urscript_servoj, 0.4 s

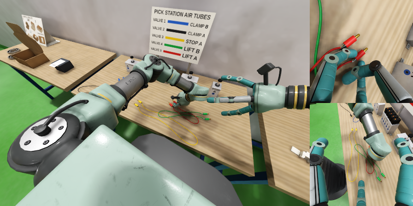R joints 60 34 -35 122 -116 95 -97, 436 -31 317, 9 81 -58, 83 -38 -40, 142, tips 0 -82 147, 71 41 147, -71 41 147. L joints 84 12 -116 79 -147 107 109, 567 164 23, 20 51 -84, 31 78 55, 28, tips 0 -29 102, 16 -10 147, -16 -10 147. Torso joints 430. Base. Head 33 52. Camera 91 40 608, 52 33 -79, 54 -84 0
servoj([1.0437, 0.5975, -0.6078, 2.1318, -2.0176, 1.6599, -1.6890]) # right
rq_move(0) # right
set_thumb([0.000, -0.082, 0.147]) # right
set_index([0.071, 0.041, 0.147]) # right
set_middle([-0.071, 0.041, 0.147]) # right
servoj([1.4624, 0.2057, -2.0161, 1.3866, -2.5735, 1.8722, 1.9075]) # left
rq_move(204) # left
set_thumb([0.000, -0.029, 0.102]) # left
set_index([0.016, -0.010, 0.147]) # left
set_middle([-0.016, -0.010, 0.147]) # left
set_torso([0.430])
set_base([0.000, 0.000, 0.0000])
set_head([0.5689, 0.9049])

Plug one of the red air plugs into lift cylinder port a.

servoj([1.0446, 0.5960, -0.6097, 2.1275, -2.0180, 1.6598, -1.6913]) # right
servoj([1.4381, 0.2098, -2.0193, 1.3641, -2.5828, 1.8441, 1.9032]) # left
rq_move(203) # left
set_thumb([0.000, -0.028, 0.102]) # left
set_index([0.017, -0.010, 0.147]) # left
set_middle([-0.017, -0.010, 0.147]) # left
